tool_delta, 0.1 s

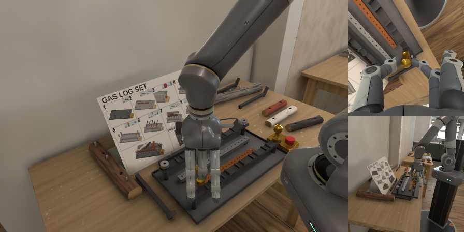R 50 488 495, 0 100 1, -4 1 -100, 23, tips 0 -24 176, 30 103 173, 0 22 178, -30 95 176. Base. Camera 644, -3 54 84, 100 6 0

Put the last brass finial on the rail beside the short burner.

R483523504498499486485t500513496i500505497m500480493r500500500
